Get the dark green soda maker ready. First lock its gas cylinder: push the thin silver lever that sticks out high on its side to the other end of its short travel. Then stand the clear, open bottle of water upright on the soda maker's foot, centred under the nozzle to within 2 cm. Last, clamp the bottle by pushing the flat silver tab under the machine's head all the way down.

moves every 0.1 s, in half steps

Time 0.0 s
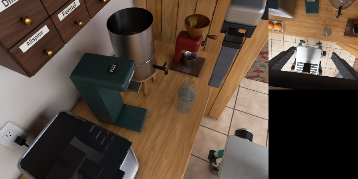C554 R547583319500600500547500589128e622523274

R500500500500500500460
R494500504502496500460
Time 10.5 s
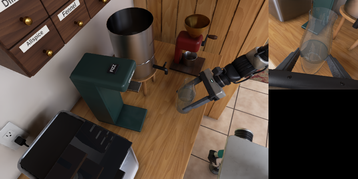C554 R537675349422561490487500599076e636558336

R500500500500500500460
R500500500500500500490
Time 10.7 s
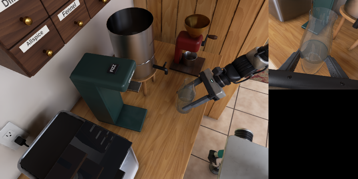C554 R537675349422561490487500599075e636558336

R500490500500500500490
R498474500500500500490
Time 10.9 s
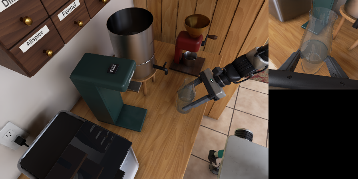C554 R537675349422562490487500599075e636557336

R486462497
R466460492500502500500
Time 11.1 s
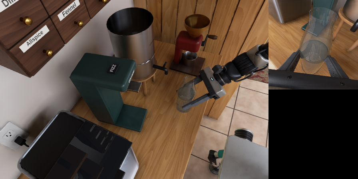C554 R536672349422562490487500599075e635555334

R443468488500504500500
R421480487500506500500
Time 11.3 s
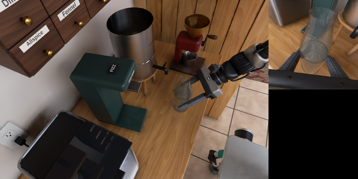C554 R531669348422562491488500599075e633554333

R407488484500506502500
R399494484500506502500
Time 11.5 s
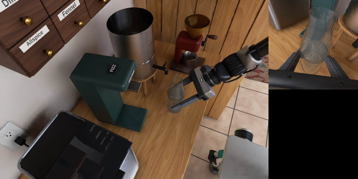C554 R523669347422562492490500600075e630555333

R401496484500506502500
R407496484500506500500
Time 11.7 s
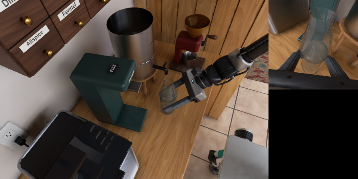C554 R514669346421562493492500600075e626557334

R425496487502506500500
R445496489
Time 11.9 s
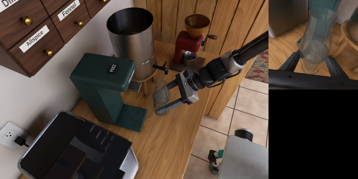C554 R508669345421562495493500600075e621558335

R464496494
hold
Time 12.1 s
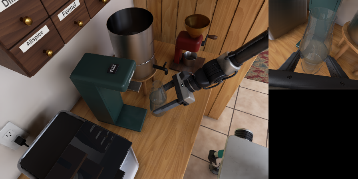C554 R505669344421562495494500600075e619559335

hold
hold
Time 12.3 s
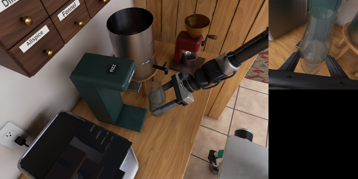C554 R505669344421562496494500600075e618559335

hold
R482500497e478502495
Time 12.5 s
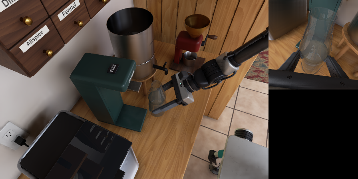C554 R504669344421562496494500600075e618559335

R460502494e457504487
R439504488
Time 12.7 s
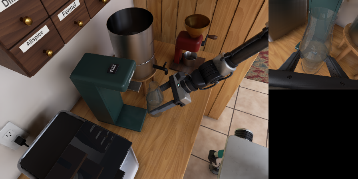C554 R501669344421562495494500600075e616560334

R427506485e433516484
R423504485e429516480
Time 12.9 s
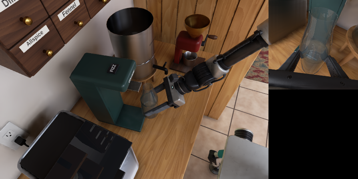C554 R495670343421562495494500600075e610561333

R423504485e435518482
R429500488500502500500
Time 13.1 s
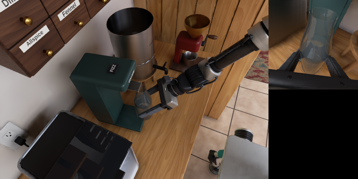C554 R488670341421562495494500600075e605563332

R434498490
R436496490
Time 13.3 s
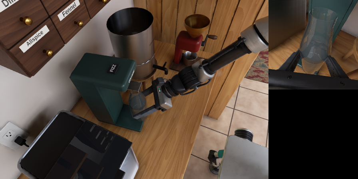C554 R483671341421562496494500600075e601564331

R438496490e459522487
R448496491e459516483
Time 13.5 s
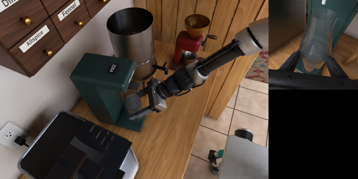C554 R478671340421562496494500600075e598566330

R460498494e463510482
R476500497e475506486
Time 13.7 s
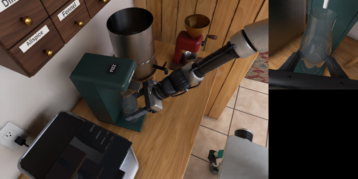C554 R474671339421562496494500600075e594567329

R488504497
R496504500
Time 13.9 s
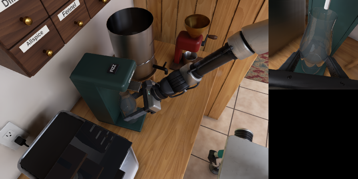C554 R473671339421562496495500600075e593568328

hold
hold
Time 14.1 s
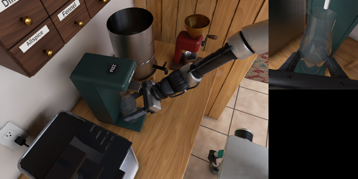C554 R473671339421561496495500600075e593568328

R500498500
hold
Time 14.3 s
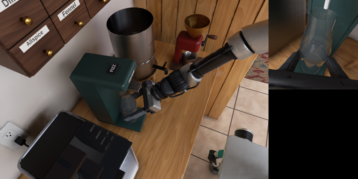C554 R473671339421561496495500600075e593568328

hold
hold
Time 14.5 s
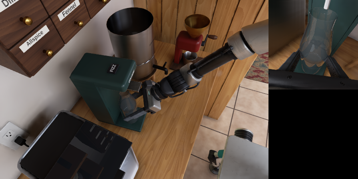C554 R473671339421561496495500600075e593568328

hold
hold
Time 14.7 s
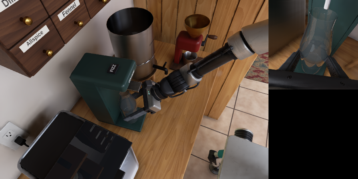C554 R473671339421562496495500600075e593568328

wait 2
R502498500500500500527
R500500500
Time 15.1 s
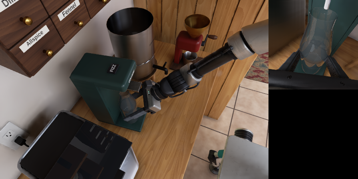C554 R473671339421562496495500600078e593568328

hold
hold
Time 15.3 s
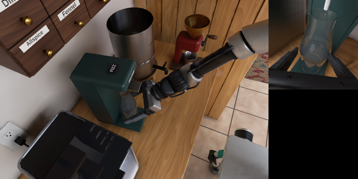C554 R473671339421561496495500600102e593568328

hold
R514496501
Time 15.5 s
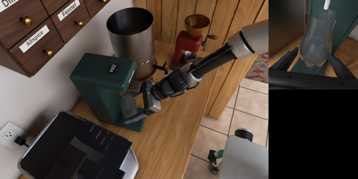C554 R473671339421562496495500600102e593568328

R534486502
R564470506
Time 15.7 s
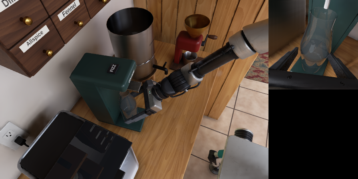C554 R475670339421562496495500600102e594566328

R590454508
R606440507
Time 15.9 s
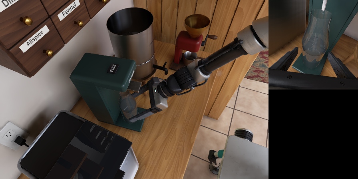C554 R482667340421561496495500600102e598561327

R610424503
R594406498500498504500e587414461
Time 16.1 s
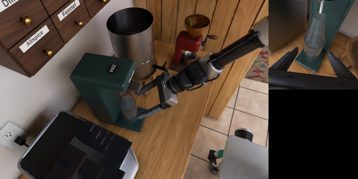C554 R491661341421561496495500600102e605554325

R573388492499496510460e581418453
R549372487497496514460e572424444
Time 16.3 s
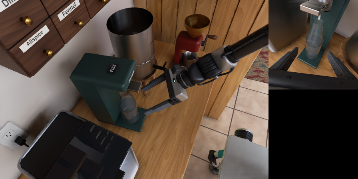C554 R497652340420560496495499600092e612547321

R531364484497496516460
R519360481497494516460
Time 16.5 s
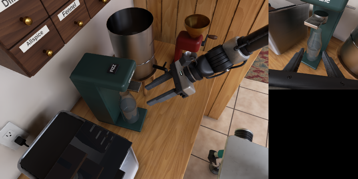C554 R501641339417556495494500600061e617541316

R513362481499494516460
R503378482499496514461
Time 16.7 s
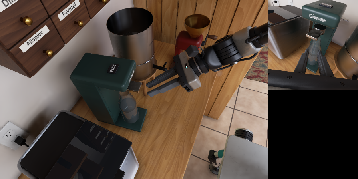C554 R502630338415552494492500600021e621536310

R489402483499496512500
R469434486497498510500
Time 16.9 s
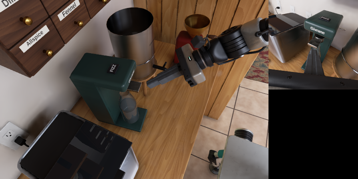C554 R502621336413549493492499600000e623533305

R452464491
R446488491
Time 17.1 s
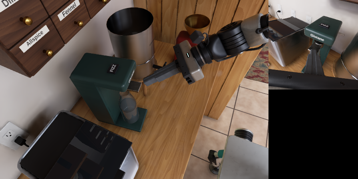C554 R498617335412547492491500600000e622532304

R448498493
R462502496
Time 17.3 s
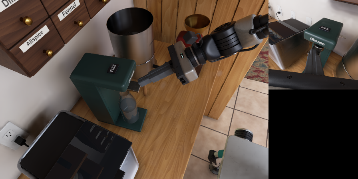C554 R494617335412547492491500600000e620534306

hold
hold
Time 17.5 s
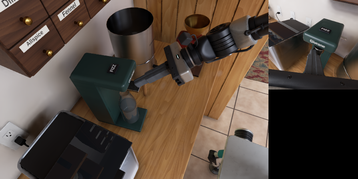C554 R491617334412547492491500600000e619535307

hold
hold
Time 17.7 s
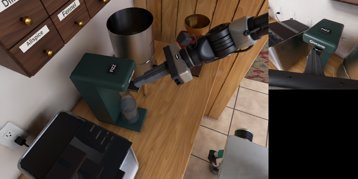C554 R491617334412547492491500600000e619535307

R498514500
R500528500
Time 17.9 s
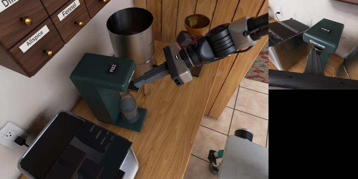C554 R491618334412547492491500600000e619535307

R500540500
R500544502
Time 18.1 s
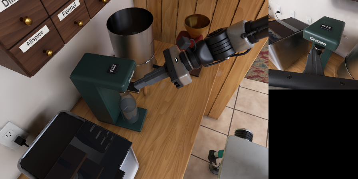C554 R491621334412547492491500600000e618536309

R500544500
R500540500
